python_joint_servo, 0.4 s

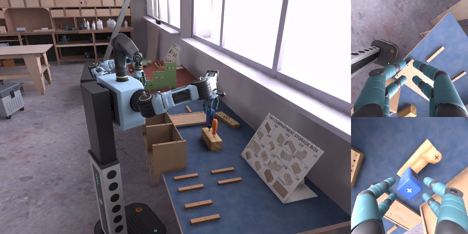R joints 106 29 -107 73 -74 86 21, 563 -160 1078, 0 0 -100, -94 -35 0, 55, tips 19 -35 131, 19 36 131, -19 36 131, -19 -36 131. L joints 83 93 -66 123 -80 103 52, 353 381 1117, 0 -1 -100, 94 35 0, 12, tips 19 14 131, 19 -14 131, -19 -14 132, -19 14 131. Torso joints 763. Base. Camera -485 -1242 1735, 52 73 -43, 81 -58 -1
right.servo_j([1.857, 0.500, -1.869, 1.282, -1.292, 1.492, 0.374])
right.gripper.move(0.055)
right.move_thumb(0.019, -0.035, 0.131)
right.move_index(0.019, 0.036, 0.131)
right.move_middle(-0.019, 0.036, 0.131)
right.move_ring(-0.019, -0.036, 0.131)
left.servo_j([1.454, 1.622, -1.159, 2.146, -1.396, 1.805, 0.906])
left.gripper.move(0.012)
left.move_thumb(0.019, 0.014, 0.131)
left.move_index(0.019, -0.014, 0.131)
left.move_middle(-0.019, -0.014, 0.132)
left.move_ring(-0.019, 0.014, 0.131)
torso.move(0.763)
base.move(0.000, 0.000, 0.000)

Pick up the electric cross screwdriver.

right.servo_j([1.763, 0.502, -1.903, 1.297, -1.349, 1.386, 0.386])
left.move_index(0.019, -0.014, 0.132)
left.move_ring(-0.019, 0.015, 0.131)
